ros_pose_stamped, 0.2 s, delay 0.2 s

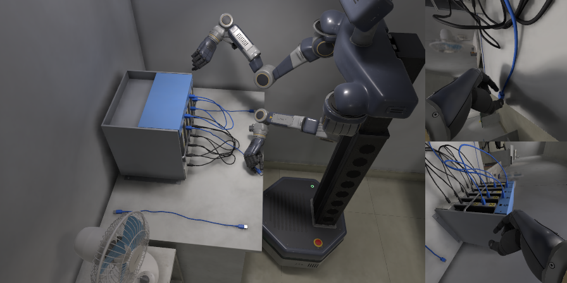R 622 -252 314, 71 7 -70, -5 100 5, 9, tips 16 30 124, 16 64 125, 6 43 75, -10 41 66, -21 39 60. L 301 85 18, -43 59 -68, -80 -60 -1, 10, tips 15 -29 124, 15 -65 125, 6 -44 74, -10 -40 66, -21 -39 60. Base. Camera 391 948 1234, 8 -63 -77, -99 -11 -2
right_pose: {position: {x: 0.6221, y: -0.2518, z: 0.3145}, orientation: {x: -0.013, y: 0.921, z: 0.033, w: 0.388}}
right_gripper: {position: 0.0087}
right_thumb: {thumb_x: 0.0156, thumb_y: 0.0300, thumb_z: 0.1244}
right_index: {index_x: 0.0156, index_y: 0.0641, index_z: 0.1254}
right_middle: {middle_x: 0.0064, middle_y: 0.0434, middle_z: 0.0745}
right_ring: {ring_x: -0.0099, ring_y: 0.0406, ring_z: 0.0661}
right_little: {little_x: -0.0214, little_y: 0.0388, little_z: 0.0597}
left_pose: {position: {x: 0.3007, y: 0.0854, z: 0.0184}, orientation: {x: -0.820, y: 0.409, z: 0.354, w: 0.185}}
left_gripper: {position: 0.0100}
left_thumb: {thumb_x: 0.0152, thumb_y: -0.0294, thumb_z: 0.1243}
left_index: {index_x: 0.0152, index_y: -0.0650, index_z: 0.1255}
left_middle: {middle_x: 0.0065, middle_y: -0.0438, middle_z: 0.0742}
left_ring: {ring_x: -0.0099, ring_y: -0.0401, ring_z: 0.0663}
left_little: {little_x: -0.0214, little_y: -0.0392, little_z: 0.0599}
base: {forward: 0.0000, left: 0.0000, turn_left: 0.000}

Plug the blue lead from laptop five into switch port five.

right_pose: {position: {x: 0.6221, y: -0.2519, z: 0.3146}, orientation: {x: -0.013, y: 0.921, z: 0.032, w: 0.388}}
right_thumb: {thumb_x: 0.0158, thumb_y: 0.0300, thumb_z: 0.1243}
right_index: {index_x: 0.0154, index_y: 0.0641, index_z: 0.1253}
right_middle: {middle_x: 0.0064, middle_y: 0.0433, middle_z: 0.0746}
right_little: {little_x: -0.0212, little_y: 0.0388, little_z: 0.0598}
left_pose: {position: {x: 0.3007, y: 0.0854, z: 0.0097}, orientation: {x: -0.821, y: 0.409, z: 0.352, w: 0.184}}
left_thumb: {thumb_x: 0.0154, thumb_y: -0.0309, thumb_z: 0.1245}
left_index: {index_x: 0.0154, index_y: -0.0630, index_z: 0.1256}
left_middle: {middle_x: 0.0064, middle_y: -0.0433, middle_z: 0.0736}
left_ring: {ring_x: -0.0099, ring_y: -0.0401, ring_z: 0.0665}
left_little: {little_x: -0.0215, little_y: -0.0393, little_z: 0.0596}
